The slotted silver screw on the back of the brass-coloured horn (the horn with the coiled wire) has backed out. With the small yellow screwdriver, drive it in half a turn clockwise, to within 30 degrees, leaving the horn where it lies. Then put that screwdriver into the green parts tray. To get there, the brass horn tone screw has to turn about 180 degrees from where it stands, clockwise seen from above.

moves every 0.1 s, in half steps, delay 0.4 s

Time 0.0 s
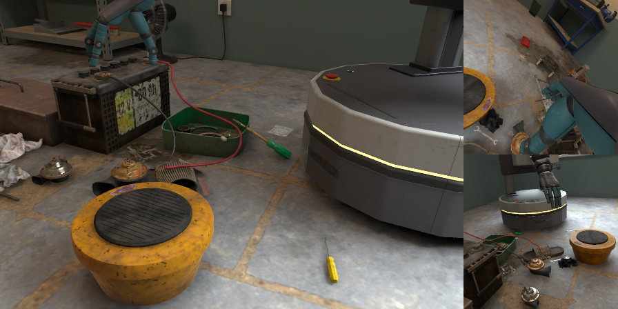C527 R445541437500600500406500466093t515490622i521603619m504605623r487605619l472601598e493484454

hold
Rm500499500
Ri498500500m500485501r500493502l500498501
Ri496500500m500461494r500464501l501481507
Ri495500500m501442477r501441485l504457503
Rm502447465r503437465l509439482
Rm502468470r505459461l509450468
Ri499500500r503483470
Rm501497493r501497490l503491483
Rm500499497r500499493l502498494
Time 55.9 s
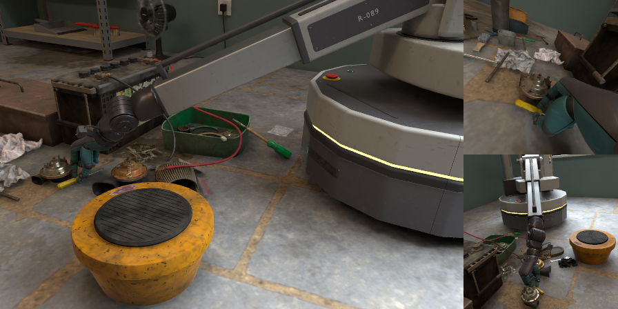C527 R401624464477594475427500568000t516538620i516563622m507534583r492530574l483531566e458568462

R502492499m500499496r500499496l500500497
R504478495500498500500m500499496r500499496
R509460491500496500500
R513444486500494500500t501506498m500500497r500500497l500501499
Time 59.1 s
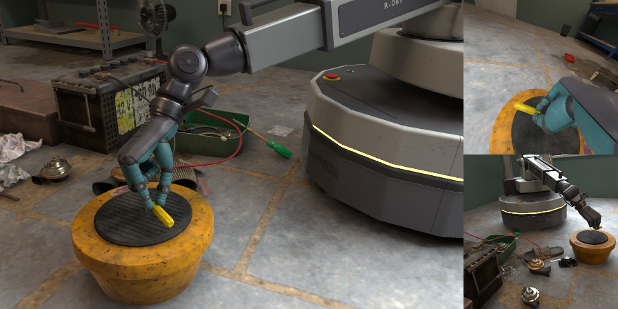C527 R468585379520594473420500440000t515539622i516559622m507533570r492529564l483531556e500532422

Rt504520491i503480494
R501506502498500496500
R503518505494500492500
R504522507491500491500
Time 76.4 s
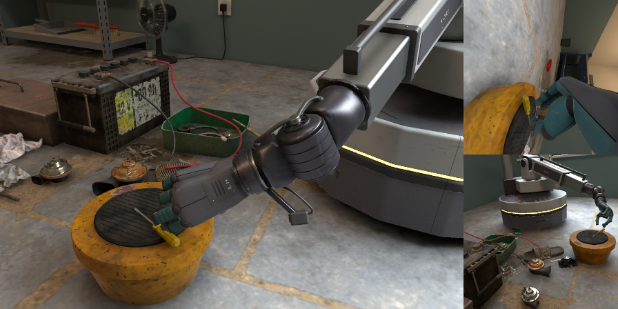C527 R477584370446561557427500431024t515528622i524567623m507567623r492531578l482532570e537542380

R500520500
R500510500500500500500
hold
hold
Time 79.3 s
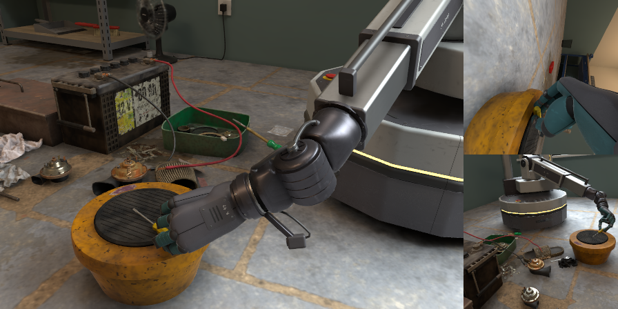C527 R476592367446562557428500431011t515533622i524560622m507559623r492531578l482532570e536549378

Rr500499496l502499496
Rt502523490i499489497m499487494r500499496l502499496
Ri499488496r500499496
Rr500499496l501499496
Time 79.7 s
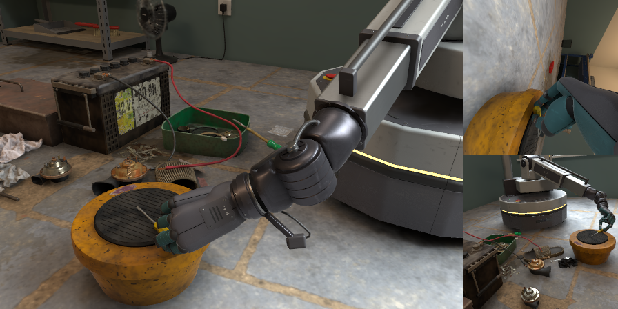C527 R476592367445562557428500431008t515536621i523560622m506557623r492531577l482532569e536549378

Rt502524489m498486494r500499496l501500497
Rm498486493r500499496l500500497
R498500501t503525488r500499496
R497488506501502497500t503526487i497488496m498485492r500499496l500500498
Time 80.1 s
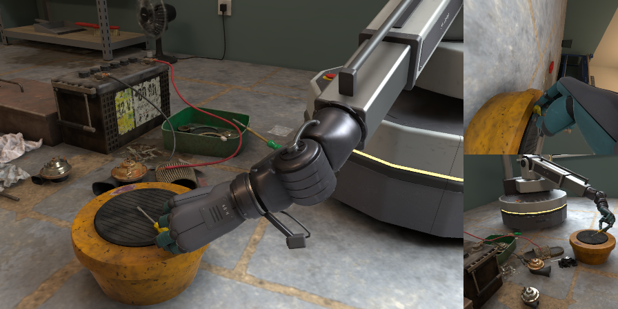C527 R476592367445562557428500431007t516536621i524560622m507557622r492530573l483530564e536549378

R493472513499506494500r500500496l500501498
R488454520497508490500
R483438527498510488500
R476428540497514481500r500500497l501501499
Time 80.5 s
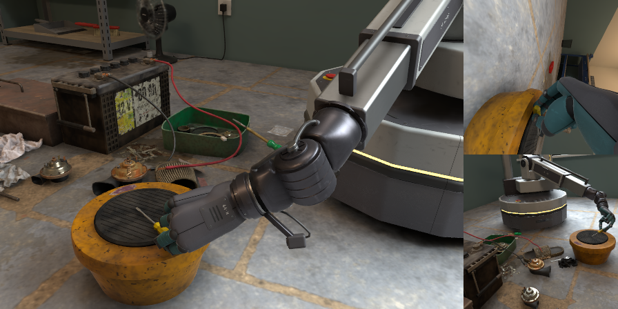C527 R476592367445561557428500431007t516536621i524559622m508557623r492529569l484530560e536549378

R468424551493518474500
R464432557490518469500
R463442558490516469500
R462452561488512468500
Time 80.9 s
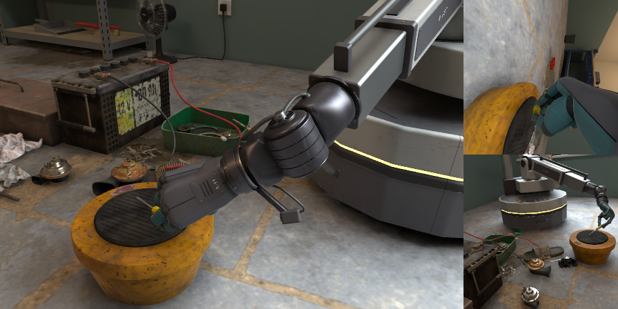C527 R475585370451565559425503434007t516536621i524559622m510556623r492528566l483531557e532539380

R463458562486510469500
R464464564484510470500
R461468568483508468500
R458474571482504469500
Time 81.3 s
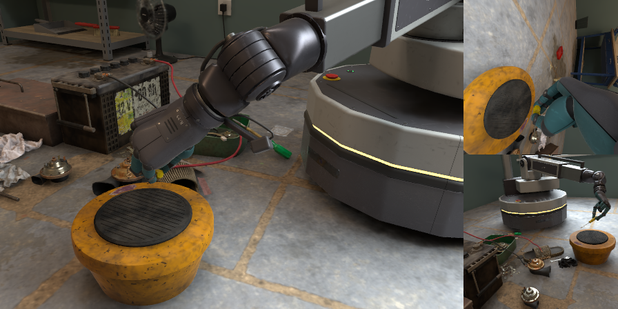C527 R469571381472575560420516443007t516536621i524559622m509556623r492528564l483531556e519520388

R459480573480504470500
R458486579476502472500
R456492580474500473500
R456502584475500475500i498489497m496484492r499501499
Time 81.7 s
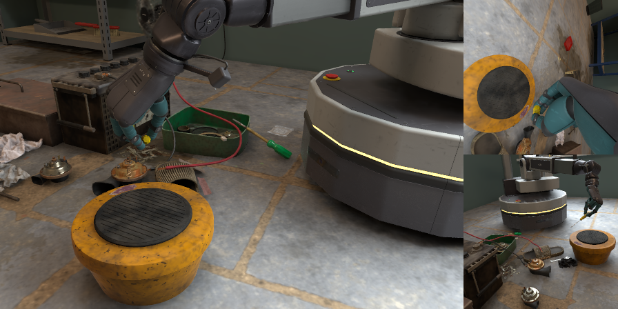C527 R461562396498586551421530446006t516536621i524559622m509556623r492528564l483531556e502507402

R455508587474500475500
R454512589471500479500
R453516592470500482500t502525488i497487496m500488494
R457522590468498483500t502526488i497484495
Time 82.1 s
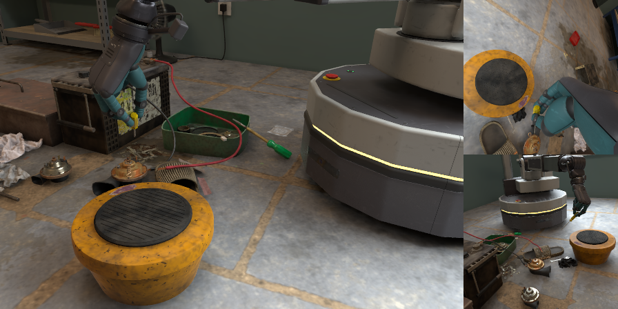C527 R453559411518592535428537441006t516536621i524559622m509556623r492528564l483531556e485502423

R458526588468498485500
R458530583467496488500
R460536579466496491500i496482494m502494497
R463542576465496494500t506522489m501493496
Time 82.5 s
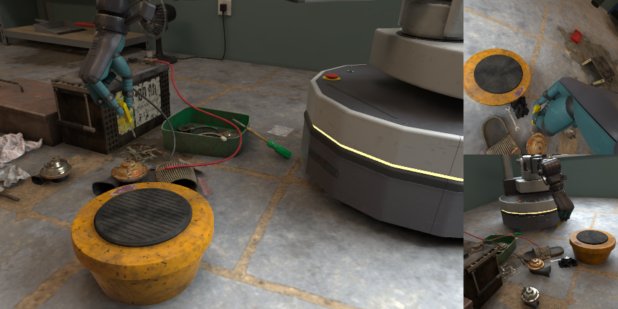C527 R444561430533593516434535433004t516538621i524561623m504552621r492529564l483531556e468504448

R466546570465496494500
R472544558469498496500
R478540548472498499500
R485532535479500500500
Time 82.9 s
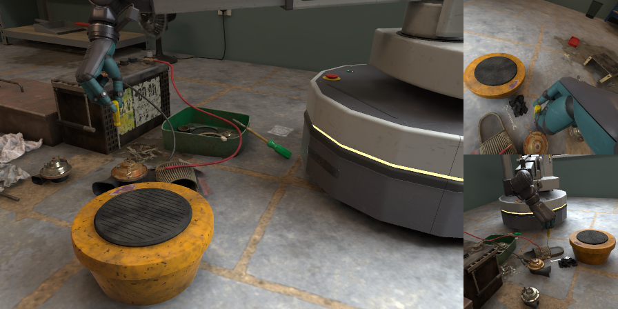C527 R435568447541591494439523424000t513541620i525561623m504547619r492529564l483531556e454514474

R489522522487500500500
R495512512494500501500
Rt506523489i496481494m500493497
Rt506520491i496483494m500495498
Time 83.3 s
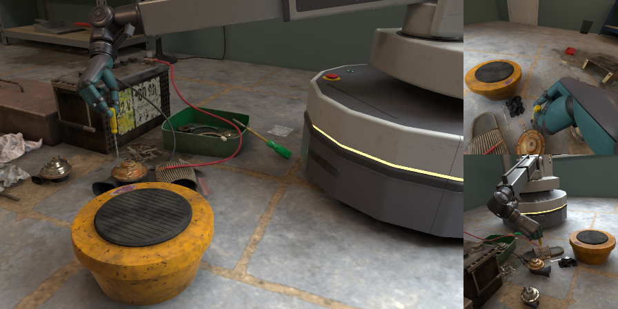C527 R429577459544586474442505419000t513540621i525561623m505546619r492529564l483531556e445530494

R500500500t505515494i497486496m500497499
R500498500t505510497i497490498m501501501r500500498
R503492494505500497500t505512496m501500500
R508484485512500496500t505515494i497488497m500499500r500500499
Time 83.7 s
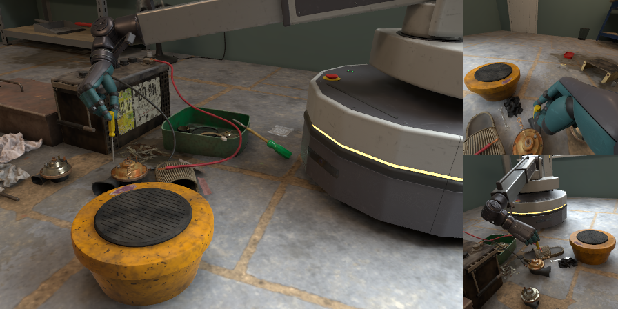C527 R428580462544584468442500419000t514540621i525561623m505546619r492529564l483531556e443534499

R511472474519502497500t505519492i497487496m500497499
R514466466525504496500t505520491i497486496
R520458456531504495500t505521490m500496497
R526454446536504495500t505524489i496484495m499495497
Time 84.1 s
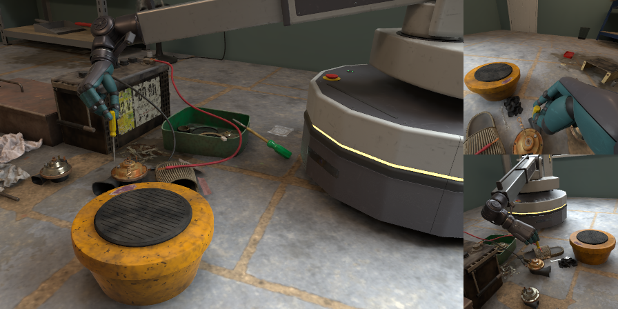C527 R428579461545584469441502419000t515538622i525560622m505546620r492529564l483531556e444533498

R529456440537506497500t505526487i496482494m499494496
R531464434538508498500t506526487
R533468426538508500500t507526487
R534474423538508503500
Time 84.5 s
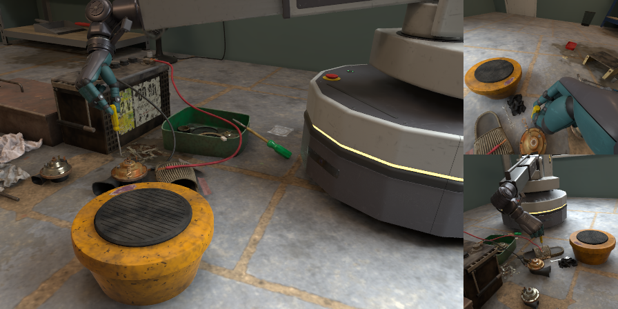C527 R430573456546586481440515421000t515538622i525560622m506546620r492529564l483531556e447522486

R537478420538506507500
R539480419537506510500
R540484416536506513500
R540488416532508515500t507527486i495482494
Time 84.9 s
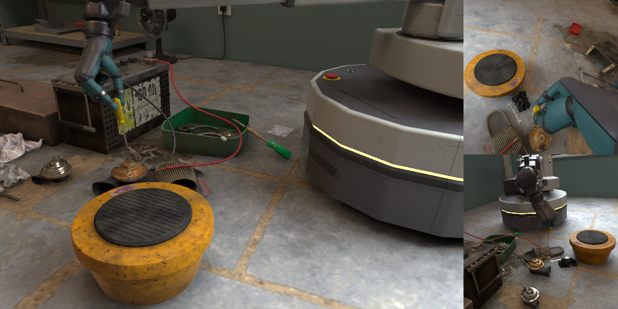C527 R438564442548588506436539433000t514539622i526559622m506545619r492529564l483531556e454509462

R540490418533506519500
R540494421532506522500
R539500423530506523500
R537506429528506524500
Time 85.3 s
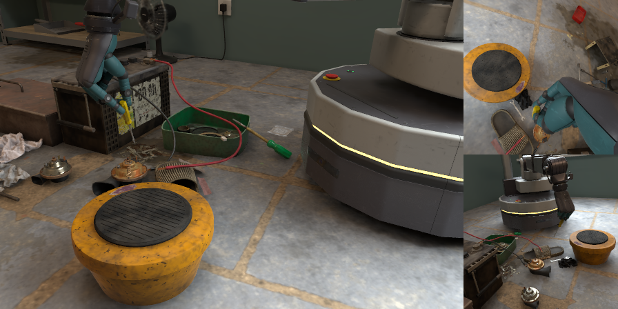C527 R446560425542586527430550450000t515539622i526559622m506545619r492529564l483531556e466502436

R534510435526504527500t508527486i493482493
R533514438524504528500
R532518440522502529500
R531522443521500532500
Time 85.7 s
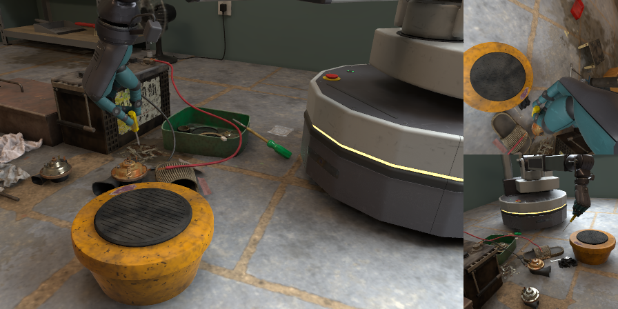C527 R454559409531584545420548465000t515539622i527559622m506545619r492529564l483531556e481502410

R528526447519500533500t507525487
R529528448519498533500
R529530451518496534500
R529534451514492536500
